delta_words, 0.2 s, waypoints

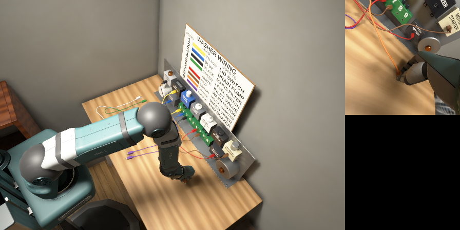R 129 1089 417, -6 99 -13, 91 11 40, 0, tips 15 42 124, 15 64 125, 7 45 62. Base. Camera 1134, 6 80 59, 100 -7 0

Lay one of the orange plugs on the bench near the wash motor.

R right 1 down 15 near 18 cw 2 open 1t499509497i502489497m500499501 B500500500
